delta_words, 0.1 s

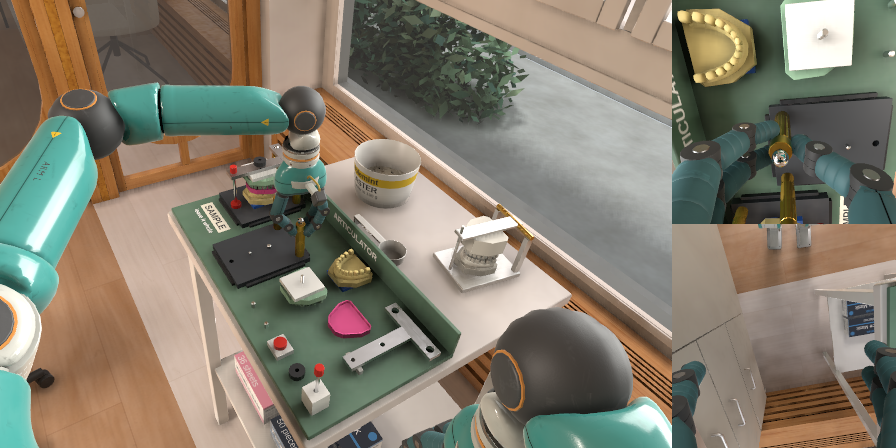R 145 472 161, 0 100 0, -41 0 91, 126, tips 0 -75 146, 12 74 147, -12 74 147. L -24 593 683, 1 100 0, -91 1 -42, 8, tips 0 13 145, 12 -12 146, -12 -12 147. Camera 1553, 5 65 76, 100 -7 0

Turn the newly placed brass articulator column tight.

R right 0 L right 0 cw 1 open 3t500502499i500498500m500498500
